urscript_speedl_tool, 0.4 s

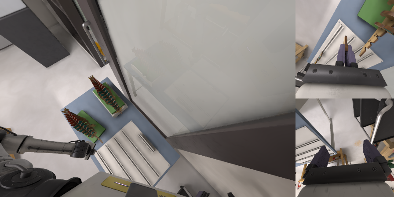R 317 736 -322, -14 95 -28, 60 -14 -79, 94. L -384 804 -62, -10 99 -10, 30 13 95, 6. Camera 980, 0 93 37, 100 0 0

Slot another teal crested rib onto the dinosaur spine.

speedl(in_tool([0.000, 0.000, 0.000, 0.00, 0.00, 0.00]), a=5) # right
rq_move(0) # right
speedl(in_tool([0.026, 0.041, -0.038, -0.05, -0.06, -0.69]), a=5) # left
rq_move(255) # left
